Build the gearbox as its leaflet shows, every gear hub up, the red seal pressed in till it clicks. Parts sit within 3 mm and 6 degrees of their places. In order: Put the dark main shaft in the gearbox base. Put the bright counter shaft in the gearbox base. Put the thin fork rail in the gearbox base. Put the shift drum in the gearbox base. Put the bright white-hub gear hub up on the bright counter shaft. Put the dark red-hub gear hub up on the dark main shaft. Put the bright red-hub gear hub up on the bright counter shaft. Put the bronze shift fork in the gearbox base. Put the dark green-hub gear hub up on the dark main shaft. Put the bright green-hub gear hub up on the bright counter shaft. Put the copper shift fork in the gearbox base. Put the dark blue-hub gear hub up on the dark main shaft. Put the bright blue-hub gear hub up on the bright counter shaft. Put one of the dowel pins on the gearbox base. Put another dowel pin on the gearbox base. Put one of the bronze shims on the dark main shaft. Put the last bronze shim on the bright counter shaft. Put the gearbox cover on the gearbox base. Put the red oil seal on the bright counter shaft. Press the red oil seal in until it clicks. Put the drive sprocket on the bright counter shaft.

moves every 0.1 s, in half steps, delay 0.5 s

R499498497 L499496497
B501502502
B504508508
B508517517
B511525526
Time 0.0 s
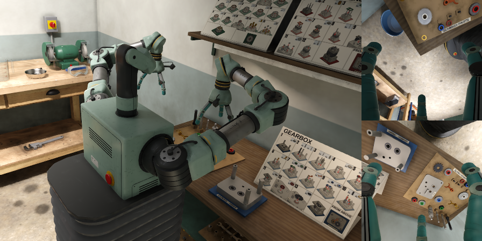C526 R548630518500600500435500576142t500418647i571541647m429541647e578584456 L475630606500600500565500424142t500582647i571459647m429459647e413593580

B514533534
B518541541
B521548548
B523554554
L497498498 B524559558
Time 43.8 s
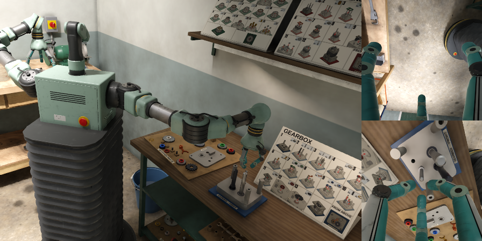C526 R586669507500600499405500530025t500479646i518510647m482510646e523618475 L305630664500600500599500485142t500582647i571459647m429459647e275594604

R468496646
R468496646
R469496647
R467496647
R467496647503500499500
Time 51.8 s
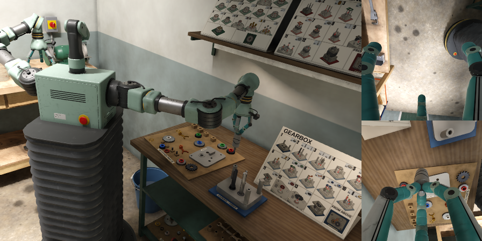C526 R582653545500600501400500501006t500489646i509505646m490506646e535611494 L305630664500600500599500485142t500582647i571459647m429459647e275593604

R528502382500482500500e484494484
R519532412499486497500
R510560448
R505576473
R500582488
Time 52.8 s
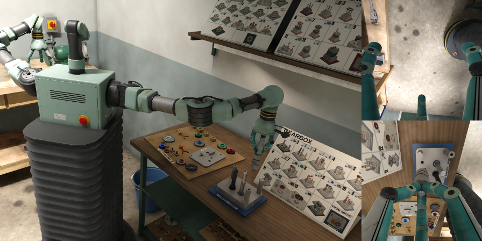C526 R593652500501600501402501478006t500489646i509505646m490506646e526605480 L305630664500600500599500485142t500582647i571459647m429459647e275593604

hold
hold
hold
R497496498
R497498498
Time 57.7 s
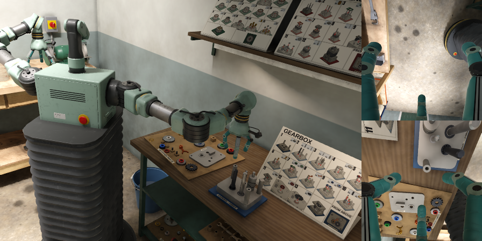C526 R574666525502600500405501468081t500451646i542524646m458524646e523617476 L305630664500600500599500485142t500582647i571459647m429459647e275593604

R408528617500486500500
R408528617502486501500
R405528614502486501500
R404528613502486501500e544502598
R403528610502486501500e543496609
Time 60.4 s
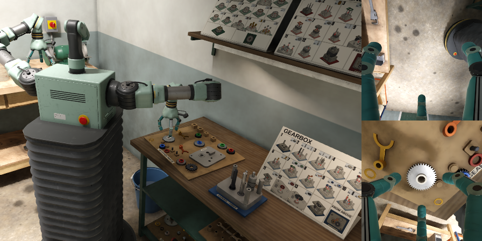C526 R499692607500600501422500438081t500451646i542524646m458524646e543611555 L304630664500600500599500485142t500582647i571459647m429459647e275593603

hold
R499516497
R499532497
R499548497
R501552498
R500550500500498500500
R501544498
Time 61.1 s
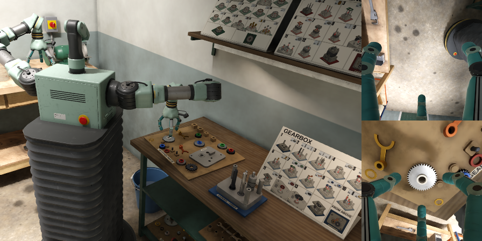C526 R500692607500600501422501438081t500451646i542524646m458524646e543611555 L304630664500600500599500485142t500582647i571459647m429459647e275593603

R499532497
hold
hold
hold
hold
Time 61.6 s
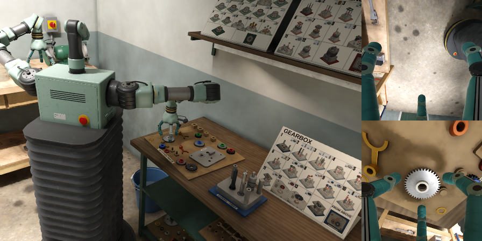C526 R500701607500600500422500438081t500451646i542524646m458524646e542614558 L304630664500600500599500485142t500582647i571459647m429459647e275593603

Rt500505500i496498500m504498500
hold
Rt500505500m504498500
Rt500505500i496498500m504498500
Rt500505500i496498500m504498500
Rt500505500i496498500m504498500
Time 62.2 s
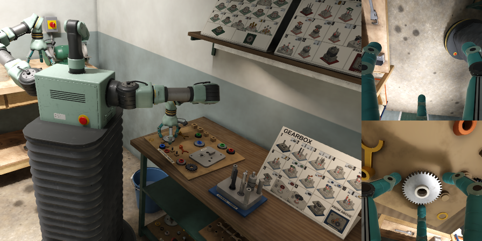C526 R500704607500600500422500437081t500451646i542524646m458524646e542615559 L304630664500600500599500485142t500582647i571459647m429459647e275593603

Rt500501500i496498500m504498500
Rt500499500i496498500m504498500
Ri496498500m504497500
Ri496498500m500499500
Rt500501500i499499500m501499500
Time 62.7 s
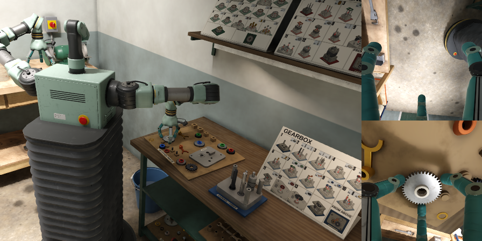C526 R500704607500600500422500437069t500460647i538522646m463522646e542615559 L304630664500600500599500485142t500582647i571459647m429459647e275593603

Rt500507499i493496499m507496499
Rt500512498i486492497m514492497
Rt500514496i482490495m518490495
R501496498
R501492498
R501482498t500512497
R501468498
R499454497
R499446497
R498450499
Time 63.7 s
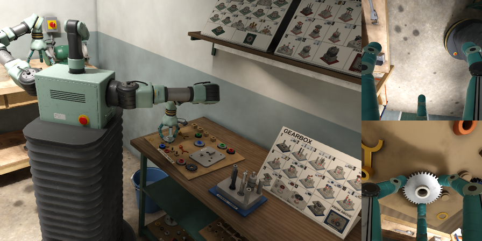C526 R500704607500600500422500437063t500462646i535520646m466520646e542615559 L304630664500600500599500485142t500582647i571459647m429459647e275593603

hold
hold
hold
hold
R499494497
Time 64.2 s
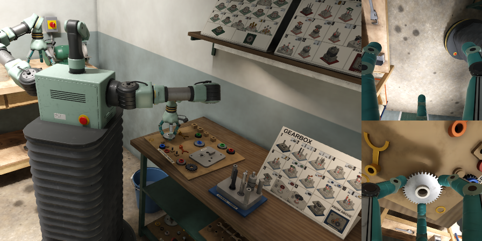C526 R500698607500600500422500437063t500462646i535520646m466520646e543614557 L304630664500600500599500485142t500582647i571459647m429459647e275593603

hold
R513490487500504500500
R534482469500510500500
R561472448500518500500
R586464425500524500500
R599458407500528500500
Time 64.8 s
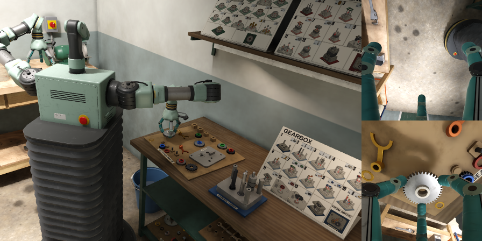C526 R500696607500600500422500437063t500462646i535520646m466520646e543612556 L304630664500600500599500485142t500582647i571459647m429459647e275593603

R603454396500530500500
R602454390499532502500
R598452388500532500500
R594452384500532500500i483491495m518492495
R591452380498532499500
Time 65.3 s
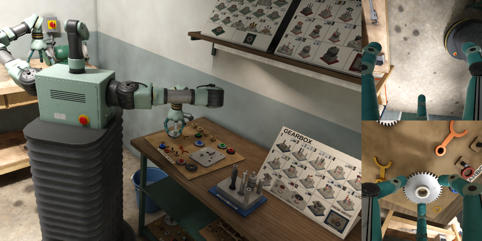C526 R507692601500600500418500443063t500462646i535520646m466520646e545614545 L304630664500600500599500485142t500582647i571459647m429459647e275593603

R587452375498532499500
R586452374498532499500
R584452373498532499500
R582450372498532499500e445494400
R580450371498532499500
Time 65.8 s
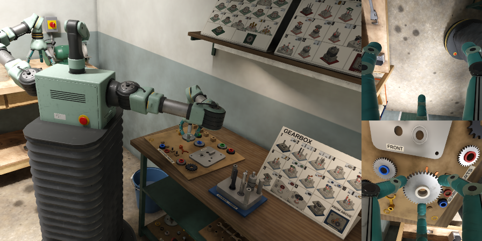C526 R528684579499600501407500463063t500462646i535520646m466520646e542622512 L305630664500600500599500485142t500582647i571459647m429459647e275593604

R578450372498532499500
R576452371498532499500
R574450370498532499500
R575450368500532500500e453466442
R575450368500532500500e460462453
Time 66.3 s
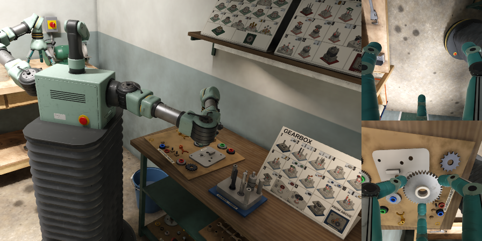C526 R544675556500600501401500483063t500462646i535520646m466520646e532625488 L305630664500600500599500485142t500582647i571459647m429459647e275593604

R577450369500532500500e467466462
R576452371498532499500
R577454373498530499500
R576458378498530499500
R569466390499528497500
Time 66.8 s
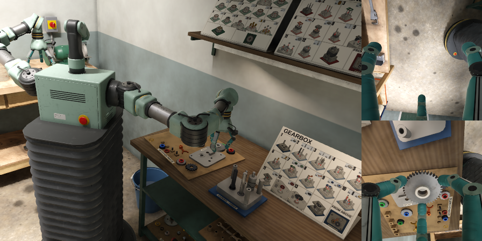C526 R557668534499600500400499502063t500462646i535520646m466520646e522620474 L305630664500600500599500485142t500582647i571459647m429459647e275593604

R560478405499524497500
R543490430499518497500
R525496457498510499500t500511497i482492495m517491495
hold
R503496490
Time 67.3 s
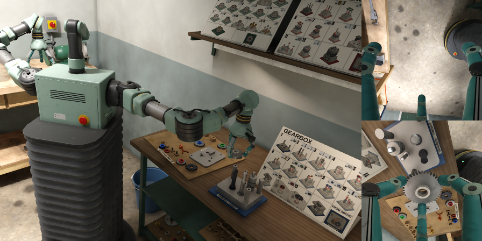C526 R574659507499600501403499524063t500462646i535520646m466520646e517612469 L305630664500600500599500485142t500582647i571459647m429459647e275593604

hold
hold
hold
R500510488
R502524478
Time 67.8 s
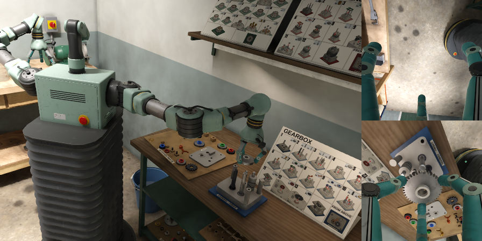C526 R581658497500600500406499533063t500462646i535521646m466520646e517609469 L305630664500600500599500485142t500582647i571459647m429459647e275593604

R503538467e495534492
R504542465e491536492
R502542473e497534494
R500538484
R500532493
R498534496
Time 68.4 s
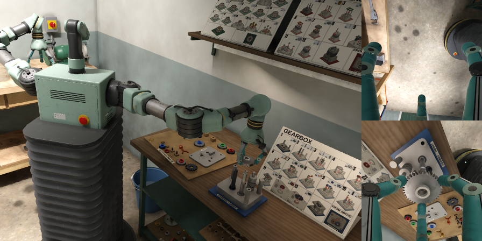C526 R581659495500600500406500533063t500462646i534521646m466520646e517610469 L305630664500600500599500485142t500582647i571459647m429459647e275593604

R499542497
R497554498
R499566497
R499574497
R499578497m518492495
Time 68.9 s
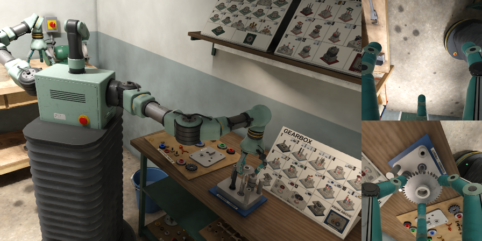C526 R582667491500600500406500533063t500462646i534521646m466520646e516616468 L305630664500600500599500485142t500582647i571459647m429459647e275593604

R498578499e499556506
R497570498
R497556498
R497534498
hold
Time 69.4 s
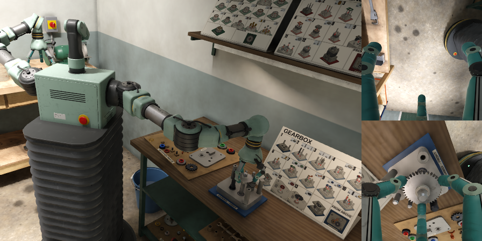C526 R582678491500600500406500533063t500462646i534521646m466520646e516622468 L305630664500600500599500485142t500582647i571459647m429459647e275593604

hold
R499498497
hold
hold
R499498497t500508498i487493496m514494496
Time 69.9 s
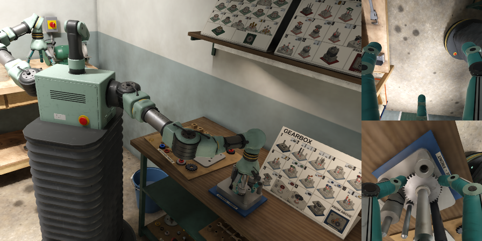C526 R582692491500600500406500533063t500462646i534521646m466520646e515631469 L305630664500600500599500485142t500582647i571459647m429459647e275593604

R499498497500498500500t500503499i495498499m505498499
Rt500499500i501500500m499500500
R498496499500500500500t500498500i502501500m498501500
R498492499t500497500i503501500m498501500
R498486499t500496500i502501500
R498464499t500496500
R498438499i501500500
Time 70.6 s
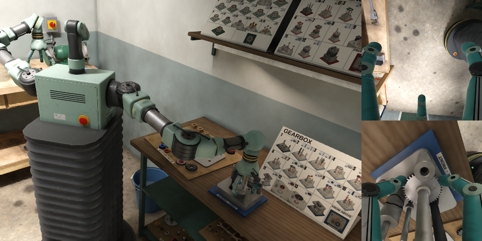C526 R582693491500600500406500533064t500462646i535521646m465521646e515632469 L305630664500600500599500485142t500582647i571459647m429459647e275593604

R498414499m499500500
R498398499e503440495
R498390499e502438497
R498390503
R499396518500502500500
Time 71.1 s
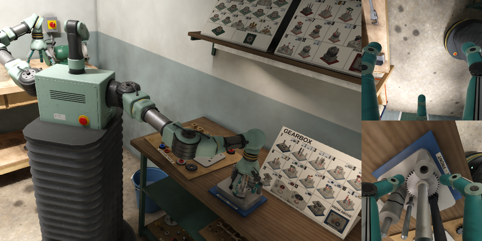C526 R582691491500600500406500533070t500458646i537522646m463522646e515630469 L305630664500600500599500485142t500582647i571459647m429459647e275593604

R501410542500504500500
R504438576500506500500
R504470607500508500500
R506500629500510500500e550518550
R504520639500510500500
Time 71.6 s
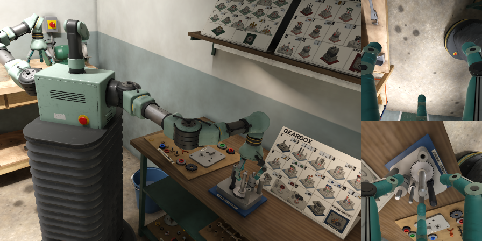C526 R582671491500600500406500533071t500457646i538522646m462522646e516619468 L305630664500600500599500485142t500582647i571459647m429459647e275593604

R505532642500510500500
R505538642502510501500
R505540642503510499500
R505544642503510499500e553532584
R505544642501510498500e550534589
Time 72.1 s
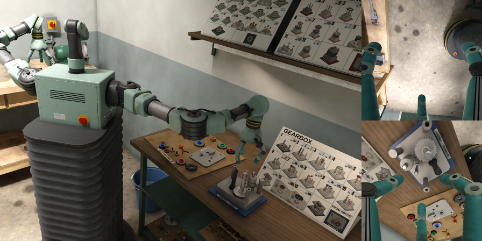C526 R583663508500600500407500537071t500457646i538522646m462522646e521613473 L304630664500600500599500485142t500582647i571459647m429459647e275593604

R503546641500512500500
R503546641500512500500
R504548639501510498500
R504548639501510498500
R505548637501510498500
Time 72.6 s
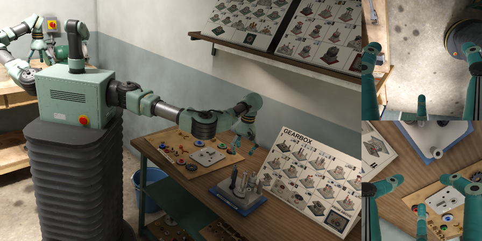C526 R584671535500600500410500543071t500457646i538522646m462522646e531619487 L305630664500600500599500485142t500582647i571459647m429459647e275593604

R504548632501510498500
R504548623501510498500
R505548603501508498500
R504544581501508498500
R501532549
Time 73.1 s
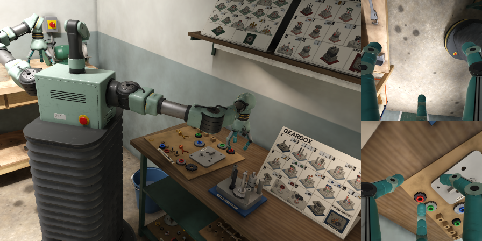C526 R585681562500600500413500550071t500456646i538522646m462522646e540622505 L305630664500600500599500485142t500582647i571459647m429459647e275593604

hold
R498506508
hold
hold
hold
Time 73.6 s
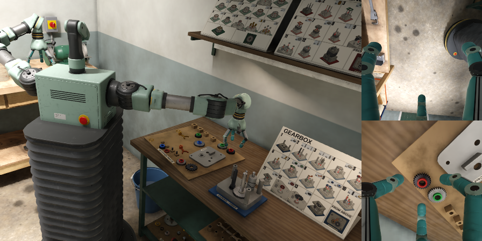C526 R586691583500600499416500555071t500456646i538522646m462522646e545618527 L305630664500600500599500485142t500582647i571459647m429459647e275593604

hold
hold
hold
R497496498
hold
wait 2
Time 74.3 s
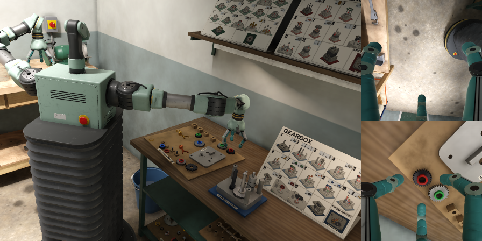C526 R586693585500600500417500555071t500456646i538522646m462522646e545617530 L305630664500600500599500485142t500582647i571459647m429459647e275593604

R498504499t500504500i496498500m504498500
R497514498
R497522498i496498500m504498500
R497528498t500504500i496498500m504498500
R497532498502498501500t500501500i498498500m502499500
R497536498t500506499i492495498m508495498
R497540498t500501500i498499500m502499500
R498540499t500506499i492496498m508495498
R498530499t500499501i503501501m497502501
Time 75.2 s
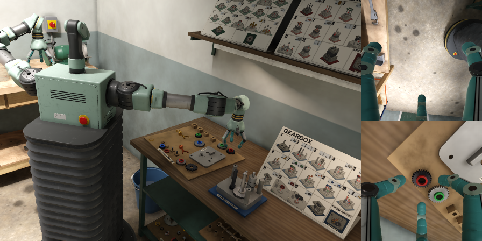C526 R586694585500600500417500555064t500460646i535520646m465520646e545617531 L305630664500600500599500485142t500582647i571459647m429459647e275593604

Rm497502501
hold
hold
hold
Rt500504500i497499500m504498500
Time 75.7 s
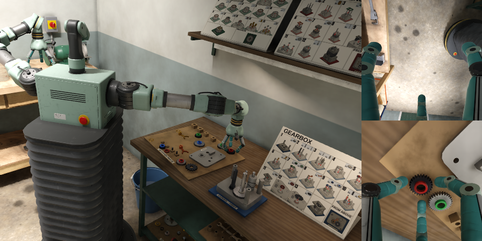C526 R586702586500600500416500555052t500465646i529517646m471517646e545618533 L305630664500600500599500485142t500582647i571459647m429459647e275593604

Rt500505500i496498500
Rm504497500
Rt500505500i496498500m504497500
Rt500505500i496498500m504497500
Rt500505500i496498500m504498500
Rt500499500i496498500m504498500
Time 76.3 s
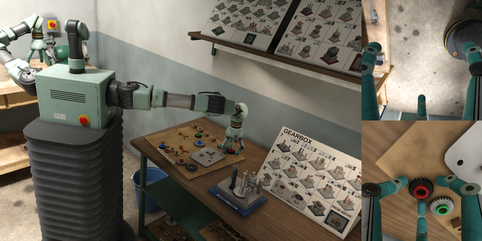C526 R586704585500600500416500555056t500464646i531518646m469518647e545618534 L305630664500600500599500485142t500582647i571459647m429459647e275593604

Rt500499500i496498500m500500499
Rt500501500i501500500m501499500
Rt500507498i494497498m507496497
Rt500512496i488493495m514492495
Rt500514494i483491492m518490492
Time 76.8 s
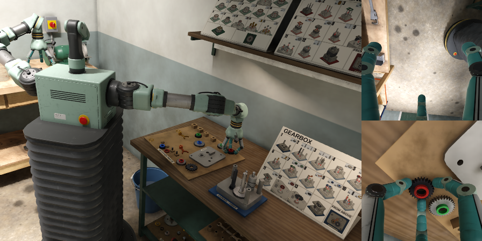C526 R586704586500600500416500555042t500472647i525514646m475514647e545618534 L305630664500600500599500485142t500582647i571459647m429459647e275593604

Rt500513495
R498492499t500509497i489494495m512493495
R498484499t500510497i488493495m513492494
R498470499t500511496i486492494m515491493
R498458499t500513495i484491493m517490492
R498448496t500509497i489494496m511493496
R498444496m512493495
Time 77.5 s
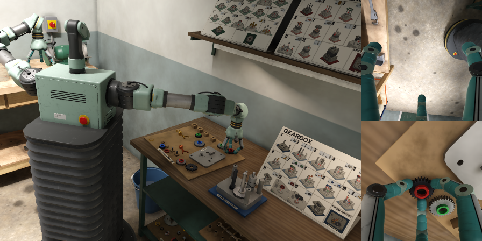C526 R586704586500600500416500555038t500473646i523513646m477514646e545618534 L305630664500600500599500485142t500582647i571459647m429459647e275593604

R498456496t500511496i487493494m514492494
Rt500512496i485492494m516491493
Rt500513495i484491493
hold
Rm517490492
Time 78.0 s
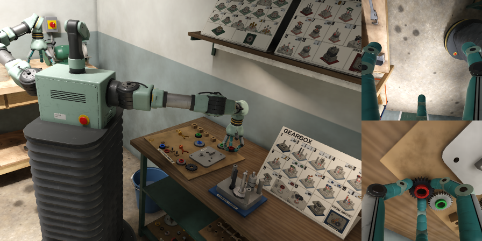C526 R586700586500600501416500555038t500473646i523513646m477514646e545618532 L305630664500600500599500485142t500582647i571459647m429459647e275593604

hold
B500501500
B498510500
B496523499
B494533499
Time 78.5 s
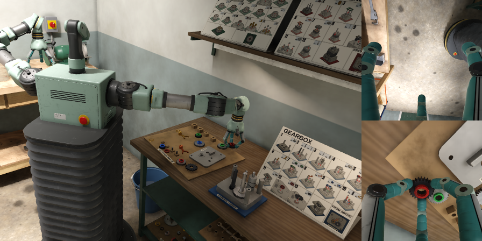C526 R586695585500600501416500555038t500473646i523513646m477514646e545617530 L305630664500600500599500485142t500582647i571459647m429459647e275593604

B494533499
B496522500
hold
hold
hold
hold
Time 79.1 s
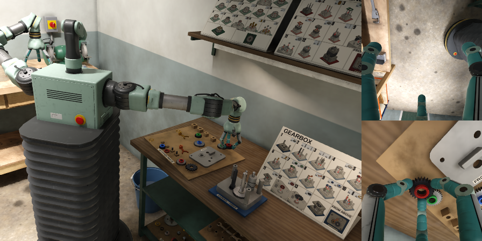C526 R579696585499600500416499555037t500473646i523513646m477514646e537617529 L298630664499600500599500485142t500582647i571459647m429459647e267593603

hold
Ri484492493
hold
hold
hold
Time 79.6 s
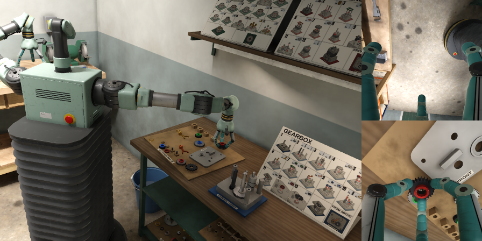C526 R573696585499600500416499555037t500473646i523513646m477514646e532617530 L293630664500600500599500485142t500582647i571459647m429459647e262593604

hold
hold
hold
hold
R499492495
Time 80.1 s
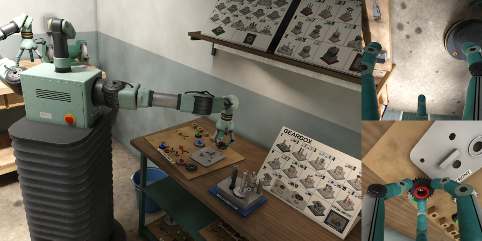C526 R572694585500600501416500555037t500473646i523513646m477514646e532617530 L291630663500600500599500485142t500582647i571459647m429459647e261593603

R512484475500508500500
R526470448500516500500
R535454416500524500500
R536442391500530500500
R528436373500534500500
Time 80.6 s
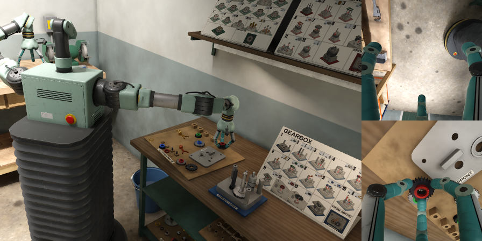C526 R573695585500600500416500555037t500473646i523513646m477514646e532617530 L292630663500600500599500485142t500582647i571459647m429459647e261593603

R516432366500536500500
R502432362500538500500
R490434359498538499500e466512392
R480434361498538499500e462510394
R473434361498538499500
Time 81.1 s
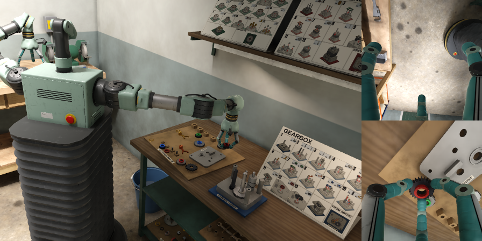C526 R577690575500600500422499563037t500473646i523513646m477514646e531618522 L292630664500600500599500485142t500582647i571459647m429459647e261593603

R468436361500538500500
R469438359499538502500
R472438358499538502500
R476440359497538501500e448472419
R486444362498536499500e454472431
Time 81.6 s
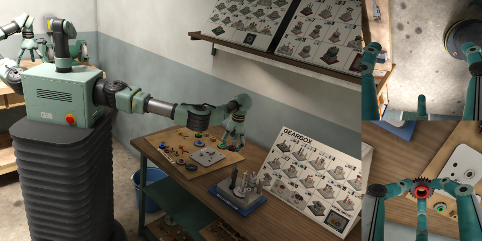C526 R578678549500600501440500580037t500473646i523513646m477514646e526621502 L292630663500600500599500485142t500582647i571459647m429459647e261593604

R496450368498534499500e460476446
R506464383500530500500
R512480405500526500500
R510492436
R507496465500510500500
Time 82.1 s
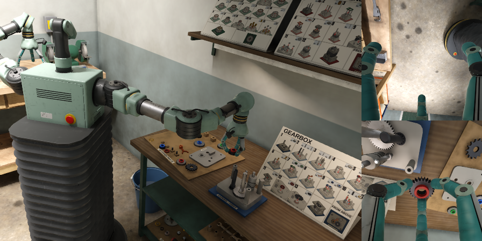C526 R573667523500600500461500592037t500473646i523513646m477514646e516618483 L291630663500600500599500485142t500582647i571459647m429459647e262593604

R502496485
hold
hold
hold
R495512497
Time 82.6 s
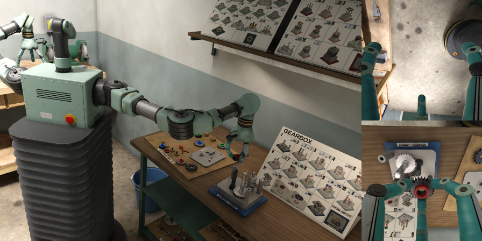C526 R574661502500600500480500598037t500473646i523513646m477514646e510615476 L291630663500600500599500485142t500582647i571459647m429459647e262593604

R493526496i484493493m517491492
R491540495
R491546495
R493544496
R495540497
R497536498
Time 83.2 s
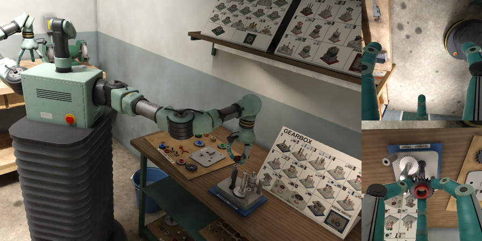C526 R574661500500600500482500598037t500473646i523513646m477514646e510615475 L291630663500600500599500485142t500582647i571459647m429459647e262593604

R498536499
R498548499
R498562499e500546504
R497576498e495556504
R497584498e495552504
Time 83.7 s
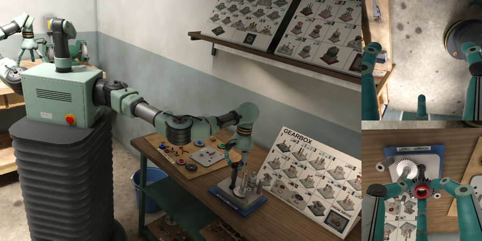C526 R573669500500600500482500598037t500474646i523514646m477514646e509620474 L292630663500600500599500485142t500582647i571459647m429459647e262593604

R497578498e494540503
R498566499e500526504
R498542499e496520502
Re499510502
hold
